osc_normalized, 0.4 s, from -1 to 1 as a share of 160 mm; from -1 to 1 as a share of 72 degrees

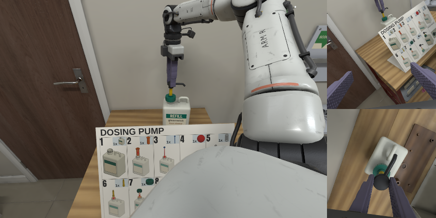R 415 -618 273, 0 1 -100, -76 65 1, 33. L 426 120 348, 12 -87 -48, -98 -3 -21, 128. Head -58 35. Camera 117 -75 561, 43 -69 -58, -85 -53 0

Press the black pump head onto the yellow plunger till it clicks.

[-0.005, 0.009, -0.128, 0.012, 0.013, 0.002, 0.63, 0.000, 0.000, 0.000, 0.000, 0.000, 0.000, -1.00, 0.000, 0.000]
